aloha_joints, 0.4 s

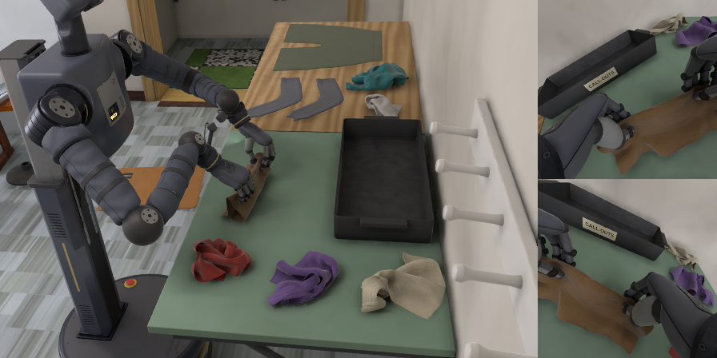R joints 49 26 -78 119 16 -88 95, 456 -2 63, 4 24 -97, 99 -14 1, 0, tips 16 49 120, 21 60 125, 4 57 124, -12 55 122, -28 57 109. L joints 29 47 -47 121 34 -66 54, 480 141 63, -3 -24 -97, -99 14 0, 1, tips 16 -43 122, 21 -59 125, 4 -59 124, -12 -60 121, -28 -57 110. Torso joints 703. Base. Camera 801 -1345 1019, -16 82 -55, 99 15 -6
[0.502, 0.828, -0.823, 2.110, 0.592, -1.154, 0.946, 0.01, 0.016, -0.043, 0.122, 0.021, -0.059, 0.125, 0.004, -0.059, 0.124, -0.012, -0.060, 0.121, -0.028, -0.057, 0.110, 0.858, 0.462, -1.370, 2.076, 0.281, -1.544, 1.663, 0.00, 0.016, 0.049, 0.120, 0.021, 0.060, 0.125, 0.004, 0.057, 0.124, -0.012, 0.055, 0.122, -0.028, 0.057, 0.109, 0.703, 0.000, 0.000, 0.000]

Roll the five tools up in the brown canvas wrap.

[0.524, 0.833, -0.811, 2.133, 0.617, -1.188, 0.949, 0.00, 0.018, -0.060, 0.115, 0.020, -0.045, 0.120, 0.005, -0.054, 0.123, -0.012, -0.059, 0.121, -0.028, -0.055, 0.109, 0.880, 0.460, -1.355, 2.098, 0.308, -1.575, 1.660, 0.00, 0.020, 0.074, 0.106, 0.020, 0.039, 0.116, 0.005, 0.047, 0.120, -0.012, 0.053, 0.122, -0.028, 0.056, 0.109, 0.703, 0.000, 0.000, 0.000]
